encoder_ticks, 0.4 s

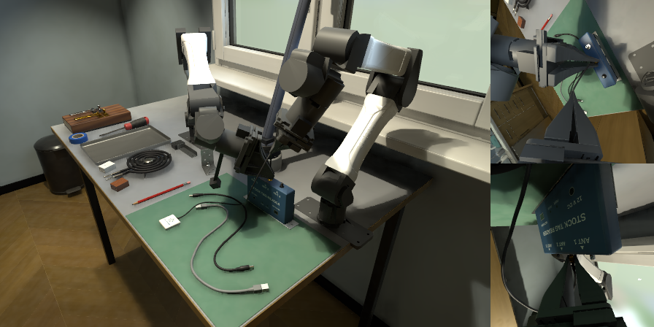R joints 62 27 93 24 26 -51, 154 174 107, -68 65 -35, -69 -72 0, 8. L joints 1 -44 119 81 69 47, 181 209 199, 37 -35 -86, -57 64 -51, 0. Camera 623 645 513, -56 -67 -49, -77 64 -1
2755,2352,3110,2325,2342,1464,8,2055,1551,3401,2969,2838,2586,0

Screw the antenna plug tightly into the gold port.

2784,2239,3323,1988,2501,1741,6,2055,1551,3401,2969,2838,2586,0
